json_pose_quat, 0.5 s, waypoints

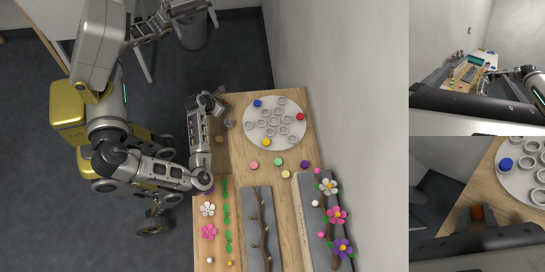R 452 67 824, 57 34 -75, 50 -86 0, 29. L 387 113 1223, 14 -99 -9, -99 -14 -1, 110. Base. Camera 327 -695 2066, 1 46 -89, 98 -18 -8
{"right": {"position": [0.452, 0.067, 0.824], "rotation": [0.094, -0.902, -0.244, -0.343], "gripper": 0.029}, "left": {"position": [0.387, 0.113, 1.223], "rotation": [0.441, 0.556, -0.485, 0.511], "gripper": 0.110}, "base": [0.000, 0.000, 0.000]}

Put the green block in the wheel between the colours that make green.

{"right": {"position": [0.473, 0.047, 0.858], "rotation": [0.088, -0.906, -0.229, -0.344], "gripper": 0.024}, "left": {"position": [0.377, 0.076, 1.178], "rotation": [0.412, 0.593, -0.488, 0.490], "gripper": 0.070}}
